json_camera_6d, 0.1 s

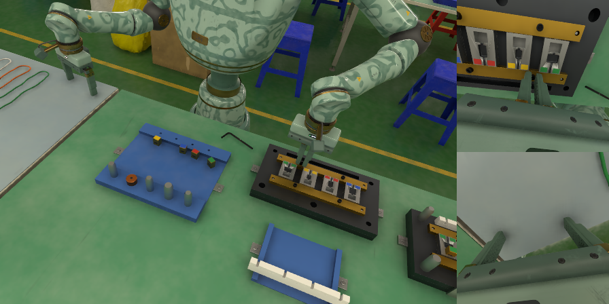R -476 -222 1007, -10 68 73, -80 -50 35, 110. L 196 21 818, -11 69 72, -89 -39 23, 8. Base. Camera 644, 11 -68 -73
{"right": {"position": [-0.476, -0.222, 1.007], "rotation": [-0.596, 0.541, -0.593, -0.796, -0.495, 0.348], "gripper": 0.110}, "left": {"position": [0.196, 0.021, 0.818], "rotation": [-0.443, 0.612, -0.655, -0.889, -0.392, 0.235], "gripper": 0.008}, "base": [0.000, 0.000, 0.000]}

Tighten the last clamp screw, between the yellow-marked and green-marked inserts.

{"right": {"position": [-0.476, -0.222, 1.007], "rotation": [-0.596, 0.541, -0.593, -0.796, -0.495, 0.348], "gripper": 0.110}, "left": {"position": [0.197, 0.021, 0.819], "rotation": [-0.812, 0.359, -0.459, -0.573, -0.637, 0.515], "gripper": 0.005}, "base": [0.000, 0.000, 0.000]}
